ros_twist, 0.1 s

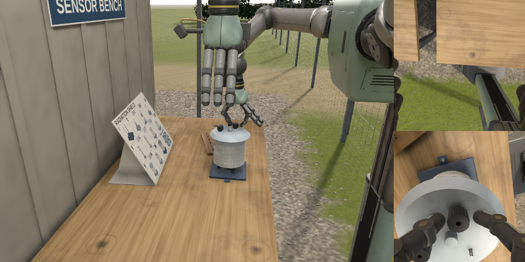R 430 -219 207, -3 3 -100, -98 19 4, 31, tips 0 -25 145, 23 101 131, 0 23 147, -23 101 130. L 448 353 496, 0 0 -100, 0 -100 0, 126, tips 0 76 145, 23 -74 147, 0 -74 147, -23 -74 147. Base. Camera 396 996 660, 15 -91 -38, -99 -16 0

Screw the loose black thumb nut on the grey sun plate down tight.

right_twist: {linear: {x: 0.007, y: 0.001, z: 0.001}, angular: {x: -0.03, y: -0.02, z: 2.17}}
right_gripper: {position: 0.031}
right_thumb: {thumb_x: 0.000, thumb_y: 0.000, thumb_z: 0.000}
right_index: {index_x: 0.000, index_y: 0.010, index_z: -0.015}
right_middle: {middle_x: 0.000, middle_y: 0.000, middle_z: 0.000}
right_ring: {ring_x: 0.000, ring_y: 0.011, ring_z: -0.013}
left_twist: {linear: {x: 0.000, y: 0.000, z: 0.000}, angular: {x: 0.00, y: 0.00, z: 0.00}}
left_gripper: {position: 0.126}
left_thumb: {thumb_x: 0.000, thumb_y: 0.000, thumb_z: 0.000}
left_index: {index_x: 0.000, index_y: 0.000, index_z: 0.000}
left_middle: {middle_x: 0.000, middle_y: 0.000, middle_z: 0.000}
left_ring: {ring_x: 0.000, ring_y: 0.000, ring_z: 0.000}
cmd_vel: {linear: {x: 0.000, y: 0.000}, angular: {z: 0.00}}
